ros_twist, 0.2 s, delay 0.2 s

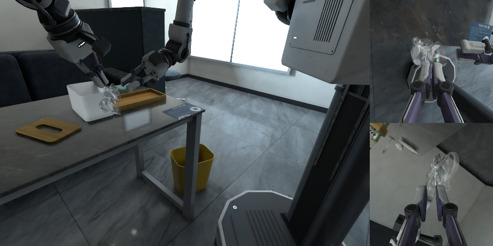R 631 -29 932, 66 65 -38, -72 39 -57, 12. L 678 56 963, -17 -48 -86, -56 -67 48, 2. Camera 479 547 1096, -3 -89 -45, -100 2 4

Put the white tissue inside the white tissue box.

right_twist: {linear: {x: 0.027, y: 0.025, z: -0.051}, angular: {x: 0.00, y: 0.00, z: 0.00}}
right_gripper: {position: 0.013}
left_twist: {linear: {x: 0.000, y: 0.000, z: 0.000}, angular: {x: 0.00, y: 0.00, z: 0.00}}
left_gripper: {position: 0.000}
